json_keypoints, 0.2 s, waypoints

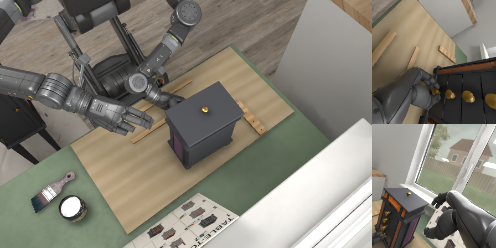R 619 -190 1088, 35 50 -79, 79 29 53, 60, tips 15 9 125, 24 84 125, 7 84 126, -10 40 66, -22 39 59. L 609 -13 849, 98 -4 -20, 9 -80 59, 11, tips 14 -33 125, 24 -59 126, 6 -59 125, -10 -41 57, -21 -41 52. Base. Camera 1002 -327 1887, -34 26 -90, 59 80 1
{"right": {"points": [577.0, -250.1, 1183.0, 586.9, -202.1, 1066.4, 650.6, -178.6, 1109.0], "thumb": [14.5, 9.0, 124.7], "index": [23.7, 84.4, 125.5], "middle": [6.8, 83.9, 125.6], "ring": [-9.7, 40.4, 66.0], "little": [-21.7, 39.3, 59.3]}, "left": {"points": [491.6, -8.4, 873.5, 610.4, -25.0, 858.3, 607.6, -0.4, 840.1], "thumb": [14.5, -33.1, 124.6], "index": [23.7, -58.6, 125.8], "middle": [6.0, -58.9, 124.6], "ring": [-9.9, -41.4, 56.6], "little": [-21.5, -40.6, 51.6]}, "base": [0.0, 0.0, 0.000]}

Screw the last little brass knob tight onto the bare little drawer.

{"right": {"points": [577.0, -249.7, 1183.1, 586.8, -201.7, 1066.5, 650.7, -178.2, 1109.2], "thumb": [14.5, 9.1, 124.8], "index": [23.6, 84.5, 125.5], "middle": [6.8, 84.0, 125.6], "ring": [-9.7, 40.4, 66.1], "little": [-21.5, 39.2, 58.8]}, "left": {"points": [492.0, -19.3, 869.2, 611.0, -22.5, 851.0, 609.2, -3.0, 846.8], "thumb": [16.6, -52.2, 117.7], "index": [21.8, -49.1, 122.6], "middle": [5.4, -53.0, 122.1], "ring": [-10.0, -41.5, 56.3], "little": [-21.3, -41.0, 51.2]}, "base": [0.2, 0.2, 0.000]}
